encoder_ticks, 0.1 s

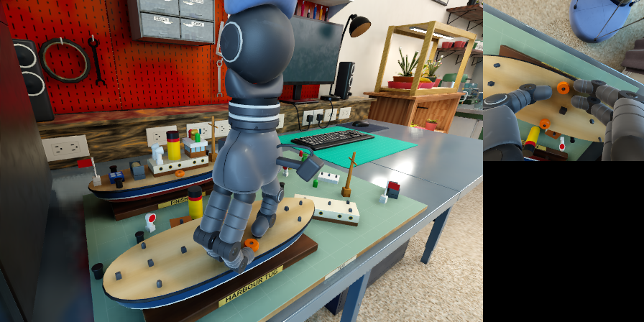R joints 107 27 -114 131 -68 0 74, 538 -67 934, 0 0 -100, -46 89 0, 33, tips 0 -30 159, 15 25 160, -15 24 160. Torso joints 716. Camera 300 76 1174, 82 -44 -36, -47 -88 3
3262,2354,746,3541,1275,2051,2886,33,0,-30,159,15,25,160,-15,24,160,716

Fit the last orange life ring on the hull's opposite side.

3267,2356,751,3543,1272,2059,2887,29,0,-26,158,15,24,159,-15,23,159,716
